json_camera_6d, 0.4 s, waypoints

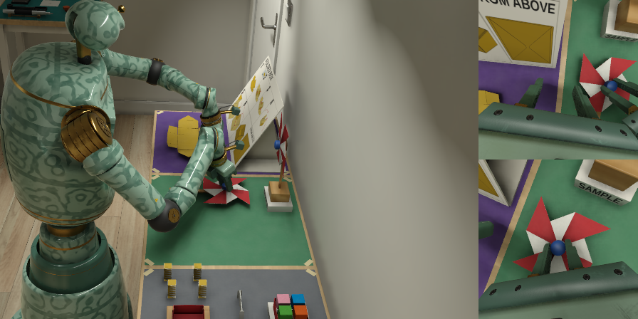R -43 84 1941, 20 68 70, 65 44 -62, 27. L -58 -25 2032, 26 83 49, -4 52 -85, 58. Base. Camera 1162, 8 -84 -54
{"right": {"position": [-0.043, 0.084, 1.941], "rotation": [0.729, -0.585, 0.355, 0.653, 0.440, -0.616], "gripper": 0.027}, "left": {"position": [-0.058, -0.025, 2.032], "rotation": [0.966, -0.198, -0.168, -0.041, 0.521, -0.853], "gripper": 0.058}, "base": [0.000, 0.000, 0.000]}

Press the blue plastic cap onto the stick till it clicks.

{"right": {"position": [-0.044, 0.092, 1.945], "rotation": [0.724, -0.589, 0.360, 0.660, 0.438, -0.611], "gripper": 0.046}, "left": {"position": [-0.058, -0.024, 2.032], "rotation": [0.966, -0.198, -0.168, -0.042, 0.521, -0.852], "gripper": 0.058}, "base": [0.000, 0.000, 0.000]}
